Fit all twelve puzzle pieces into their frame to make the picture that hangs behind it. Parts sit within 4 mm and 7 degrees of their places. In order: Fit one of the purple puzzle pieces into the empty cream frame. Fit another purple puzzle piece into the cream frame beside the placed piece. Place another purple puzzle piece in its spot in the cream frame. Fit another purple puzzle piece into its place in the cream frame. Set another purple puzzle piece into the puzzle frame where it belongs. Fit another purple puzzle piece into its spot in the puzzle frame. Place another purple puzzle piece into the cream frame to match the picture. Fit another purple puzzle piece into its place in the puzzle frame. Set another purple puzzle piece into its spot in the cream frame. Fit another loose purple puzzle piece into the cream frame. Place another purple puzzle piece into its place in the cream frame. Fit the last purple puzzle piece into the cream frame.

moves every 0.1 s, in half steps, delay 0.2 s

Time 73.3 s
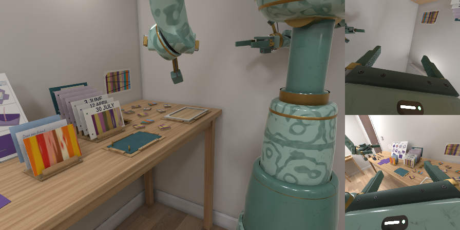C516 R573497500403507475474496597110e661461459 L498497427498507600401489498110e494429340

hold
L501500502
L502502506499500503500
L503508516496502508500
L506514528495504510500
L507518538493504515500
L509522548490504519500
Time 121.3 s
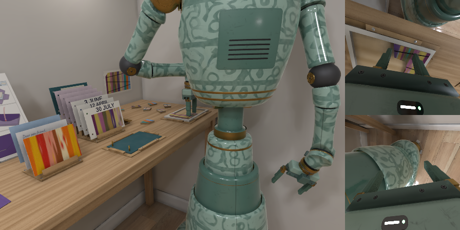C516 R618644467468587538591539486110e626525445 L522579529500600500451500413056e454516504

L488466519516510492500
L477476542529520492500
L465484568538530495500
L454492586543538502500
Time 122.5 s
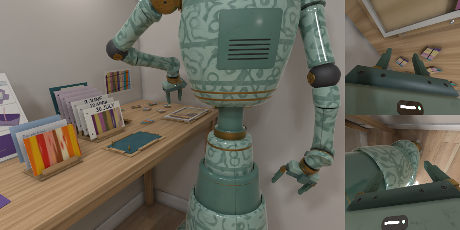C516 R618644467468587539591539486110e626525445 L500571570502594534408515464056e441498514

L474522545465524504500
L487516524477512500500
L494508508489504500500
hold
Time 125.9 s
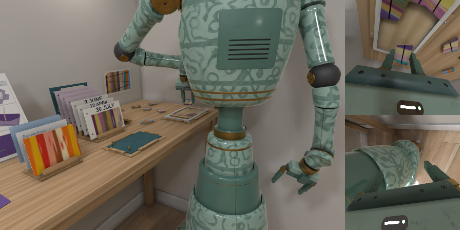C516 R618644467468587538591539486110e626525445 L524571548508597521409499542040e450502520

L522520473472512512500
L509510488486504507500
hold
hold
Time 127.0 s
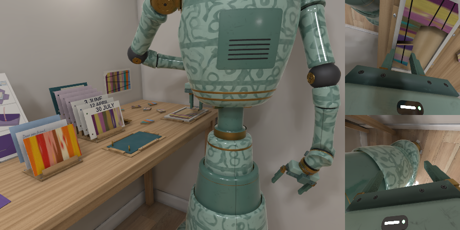C516 R618644467468587539591539486110e626525445 L530575541500600500414500551040e460505526

L497522499
L500520500
L501512496
L501504491
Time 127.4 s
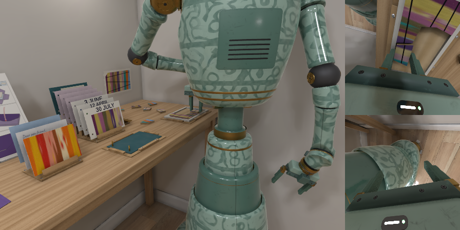C516 R618644467468587539591539486110e626525445 L529579541500600500414500551040e461506525

hold
hold
hold
L499498498500500500510
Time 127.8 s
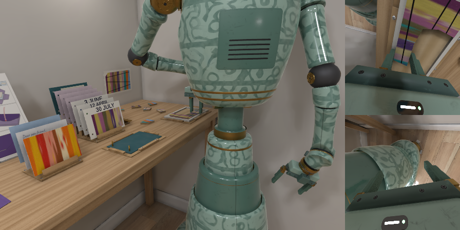C516 R618644467468587538591539486110e626525445 L529580540500600500414500551040e461507525

hold
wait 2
L500498500
L500482500
L499462503504500499517
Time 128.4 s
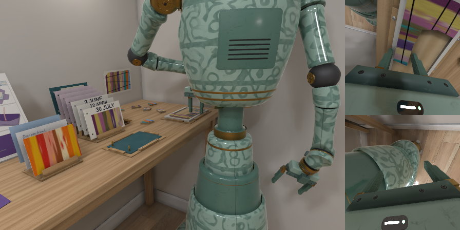C516 R618644467468587539591539486110e626525445 L529580539500600500414500551050e461506525

L488460515513494493500
L472468529519484489500
L448478552529474487500
L428488572538464487500
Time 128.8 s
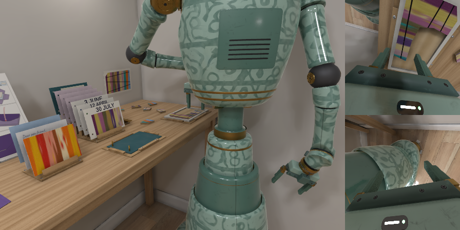C516 R618644467468587538591539486110e626525445 L528574541502600505413500549067e457504525

L417496584538458487500
L411498591534454488500
L411500591525454491500
L411500591514454493500
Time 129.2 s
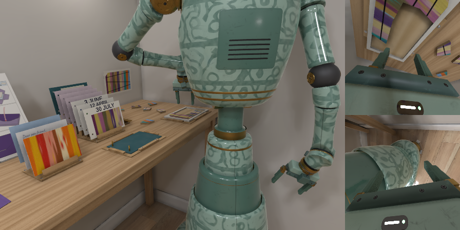C516 R618644467468587539591539486110e626525445 L514571555507595530403499526067e444500516

L411500591502454493500
L409500592491456493500
L410504593478456493500
L413508590469456490500
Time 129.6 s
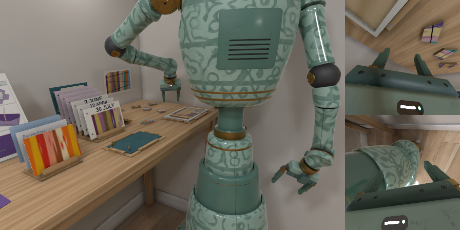C516 R618644467468587539591539486110e626525445 L495571575500591542400504492067e439495514

L424512578464460489500
L433518568465466491500
L450522550468474492500
L467520533475482494500
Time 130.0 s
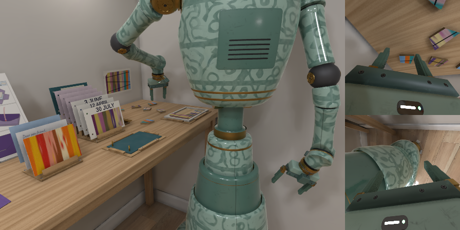C516 R618644467468587538591539486110e626525445 L475573596497598517410505456067e448492528

L484516514482490498500
hold
L497502499498500501500
L497500499
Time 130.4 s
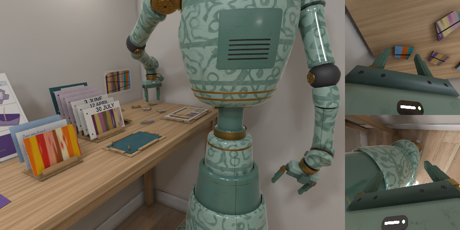C516 R618644467468587538591539486110e626525445 L469577602501600501416501446067e459493536

hold
hold
L496510501500502500494
L495520504
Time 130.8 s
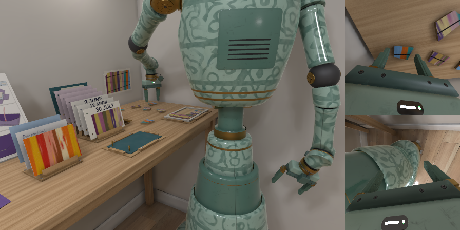C516 R618644467468587538591539486110e626525445 L468577602501600500416501446067e460493536

L499522503
L500518500
L499510498
L500504500501500502484
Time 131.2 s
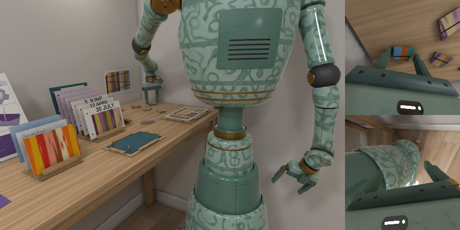C516 R618644467468587538591539486110e626525445 L468581603501600500416501446061e465495538

hold
hold
hold
L500496500500500500494
L500474500
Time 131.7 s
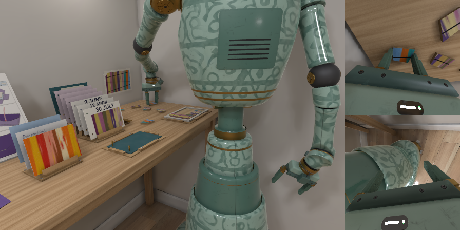C516 R618644467468587539591539486110e626525445 L468582603500600500416500447049e465495538

L500452500502500499500
L506448494509500501500
L520456484518498504500
L543470466529494505500
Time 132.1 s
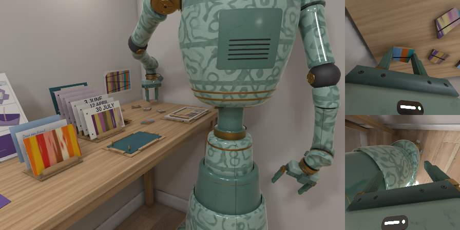C516 R618644467468587538591539486110e626525445 L468575603500600502416501446049e460493536

L567480449535492502500
L589488434539490497500
L603494425539490490500
L610498421531490485500
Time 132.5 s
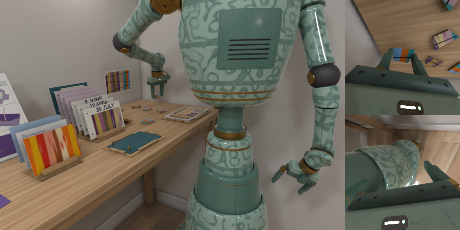C516 R618644467468587539591539486110e626525445 L479569594496597524418510444049e445491525

L612500420519490483500
L610500421504490482500
L608500421490490482500
L608504421474490486500
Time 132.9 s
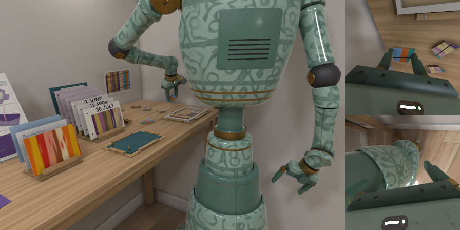C516 R618644467468587539591539486110e626525445 L505569575504591542426531440049e443500515

L606508422461490493500
L599516427458490500500
L589524434458490507500
L565526451465492510500
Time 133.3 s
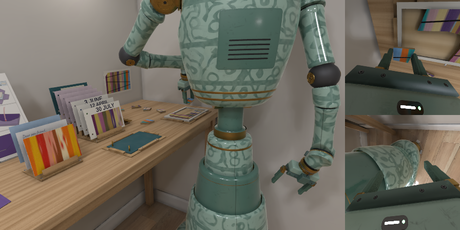C516 R618644467468587538591539486110e626525445 L525570561508597523432522430049e452506518

L537520472476494511500
L515512488487498505500
L505504496494500502500
hold
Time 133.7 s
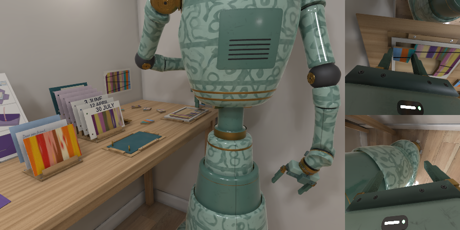C516 R618644467468587538591539486110e626525445 L537575552500600501436501423049e468511524

L500500500
hold
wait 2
L499510498500498500500
L497520499
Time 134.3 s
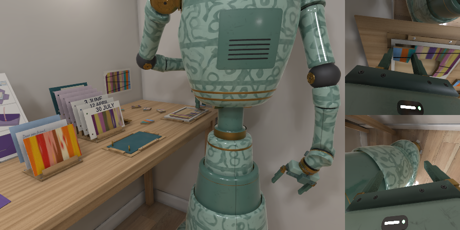C516 R618644467468587538591539486110e626525445 L537575551500600500435500424049e470511525

L497514497
L498504494
L498504494
L499506498
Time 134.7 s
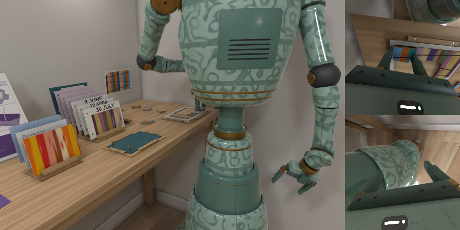C516 R618644467468587538591539486110e626525445 L536578551500600500436500423049e470512524

L501504497
L502502495
hold
hold
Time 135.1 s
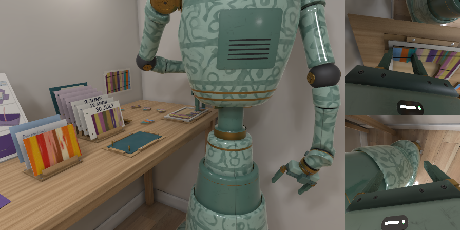C516 R618644467468587538591539486110e626525445 L536579550500600500436500423049e470512524

hold
L500500500500500500510
L500500500500500500509
hold
hold
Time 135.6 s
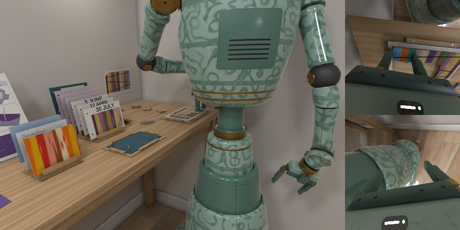C516 R618644467468587538591539486110e626525445 L537579550500600500436500423059e470513523

L500488500
L500470500501498497500
L492462501509492495500
L478466499518480490500
